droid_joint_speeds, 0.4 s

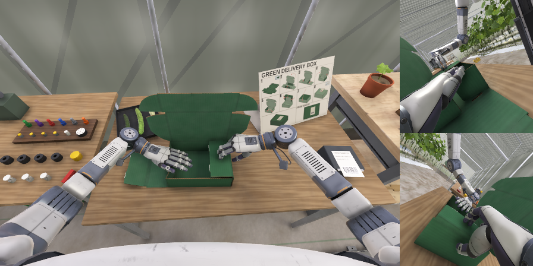R joints 20 37 -32 90 105 -66 -80, 459 -114 889, 1 48 -88, 1 88 48, 51, tips 15 14 125, 24 80 125, 6 80 125, -10 40 66, -21 39 60. L joints 29 27 -40 63 106 -88 -97, 437 121 814, -26 -43 -86, 21 85 -49, 28, tips 49 -106 74, 27 -144 97, 4 -154 102, -17 -145 97, -40 -123 85. Torso joints 787. Base. Head 0 53. Camera 120 -2 1491, 61 0 -79, 0 -100 0

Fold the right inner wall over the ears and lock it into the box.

[0.37, -0.01, -0.48, 0.23, -0.91, -0.08, 0.88, 0.48, 0.000, 0.000, 0.000, -0.001, -0.003, 0.000, 0.000, -0.002, 0.003, 0.000, 0.000, 0.000, 0.000, 0.000, 0.000, 0.00, 0.00, 0.00, 0.02, 0.00, 0.01, 0.01, 0.69, 0.000, 0.000, 0.000, 0.000, 0.000, 0.000, 0.000, 0.000, 0.000, 0.000, 0.000, 0.000, 0.000, 0.000, 0.000, 0.000, 0.000, 0.000, 0.000, 0.00, 0.00]
